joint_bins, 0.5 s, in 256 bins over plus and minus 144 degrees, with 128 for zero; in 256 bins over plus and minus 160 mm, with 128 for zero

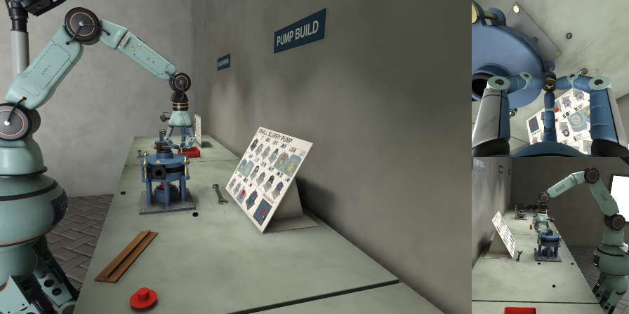R joints -4 27 94 0 54 -11, 520 38 1038, 0 1 -100, 97 26 0, 19, tips 0 -19 132, 15 8 133, -15 7 132. Torso joints 312. Base. Camera 412 -1108 1258, 27 94 -22, 96 -27 1

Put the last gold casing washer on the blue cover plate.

128 129 128 128 127 128 7 128 128 128 128 128 128 128 128 128 128 128 128 128
